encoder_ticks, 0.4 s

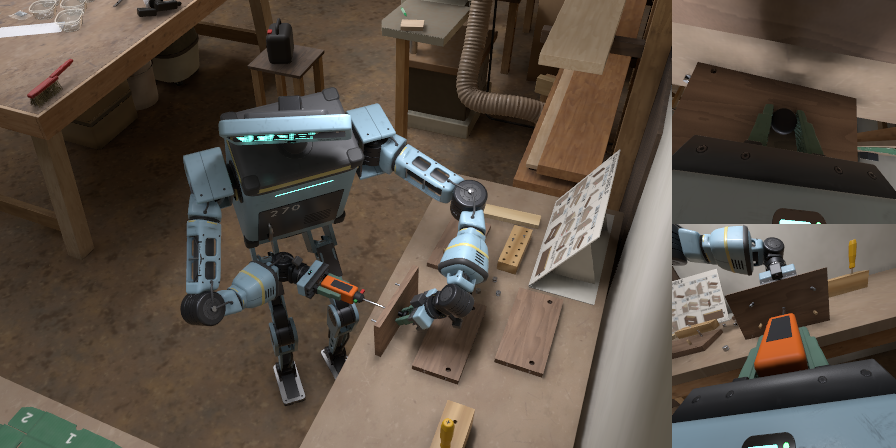R joints 77 23 -124 125 -61 -82 -79, 320 38 844, 78 63 1, 63 -78 -1, 42. L joints 105 36 -96 74 128 -87 -109, 477 167 841, -54 -45 -71, 64 -77 0, 30. Torso joints 405. Base. Camera 1560 -361 2312, -70 22 -68, 35 94 -5
2922,2306,642,3476,1349,1119,1146,42,3242,2459,950,2892,3504,1062,811,30,405,0,0,2048

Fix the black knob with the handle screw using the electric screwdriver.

2923,2303,647,3470,1352,1122,1149,32,3241,2460,951,2900,3503,1066,816,0,405,0,0,2048
